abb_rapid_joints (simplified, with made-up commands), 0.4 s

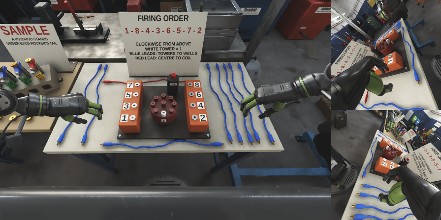R joints -20 98 9 114 129 -57 -62, 343 -314 1010, -6 5 -100, 27 96 3, 40, tips 15 19 124, 24 74 125, 6 75 125, -10 40 66, -21 39 60. L joints 75 95 -90 129 114 -39 -55, 334 268 993, 17 -11 -98, -34 92 -16, 40, tips 15 -20 124, 24 -74 125, 6 -75 125, -10 -40 66, -22 -39 60. Torso joints 473. Base. Head 0 57. Camera 90 0 1428, 54 0 -84, 0 -100 0
T_ROB_R: MoveAbsJ [-20.1,97.8,8.8,113.8,129.5,-57.2,-62.5], v10, fine, tool0;
T_ROB_R: g_MoveTo 39.8;
T_ROB_R: Set_thumb [14.8,19.4,124.4];
T_ROB_R: Set_index [23.7,73.9,125.5];
T_ROB_R: Set_middle [6.0,74.6,125.0];
T_ROB_R: Set_ring [-10.1,39.9,66.0];
T_ROB_R: Set_little [-21.0,38.9,59.7];
T_ROB_L: MoveAbsJ [75.1,95.1,-89.8,128.7,114.2,-39.1,-55.2], v10, fine, tool0;
T_ROB_L: g_MoveTo 39.6;
T_ROB_L: Set_thumb [14.6,-19.8,124.1];
T_ROB_L: Set_index [24.0,-74.0,125.2];
T_ROB_L: Set_middle [5.9,-74.7,124.9];
T_ROB_L: Set_ring [-9.7,-40.4,65.9];
T_ROB_L: Set_little [-21.7,-38.9,59.8];
Set_torso [473.4];
Set_base [0.0,0.0,0.0];
Set_head [0.0,57.2];

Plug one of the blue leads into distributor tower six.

T_ROB_R: MoveAbsJ [-39.5,103.8,15.0,116.9,131.8,-47.1,-78.2], v200, fine, tool0;
T_ROB_R: g_MoveTo 40.2;
T_ROB_R: Set_thumb [14.8,19.6,124.4];
T_ROB_R: Set_index [23.8,74.1,125.5];
T_ROB_R: Set_middle [5.9,74.5,125.0];
T_ROB_R: Set_ring [-10.2,40.0,66.6];
T_ROB_R: Set_little [-21.4,39.0,59.5];
T_ROB_L: MoveAbsJ [72.1,93.8,-92.1,117.5,122.0,-52.8,-78.4], v200, fine, tool0;
T_ROB_L: Set_thumb [14.7,-19.6,124.1];
T_ROB_L: Set_index [23.2,-74.6,124.9];
T_ROB_L: Set_middle [5.8,-74.9,125.0];
T_ROB_L: Set_ring [-9.8,-40.4,65.9];
T_ROB_L: Set_little [-21.5,-38.9,59.9];
Set_base [0.0,0.2,0.0];
